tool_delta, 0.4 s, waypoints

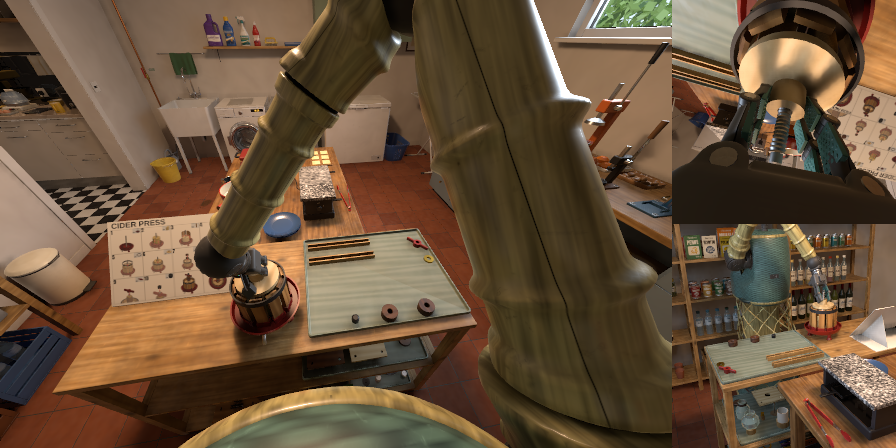R -234 511 412, -7 84 54, -99 1 -15, 42. Base. Head -8 40. Camera 740, 0 64 77, 100 0 0

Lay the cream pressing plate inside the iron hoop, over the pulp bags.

R522501533500500500491 B500500500 E501500
